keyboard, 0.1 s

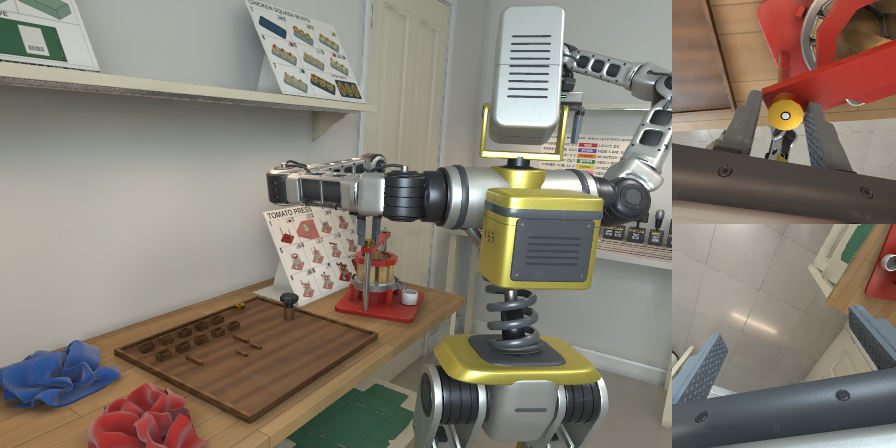R 578 4 1306, 0 100 0, -100 0 -7, 110. L 102 302 1304, 0 100 0, 79 0 61, 39. Base. Camera 522, 1 20 98, 100 -4 0

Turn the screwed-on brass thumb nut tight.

L> q4
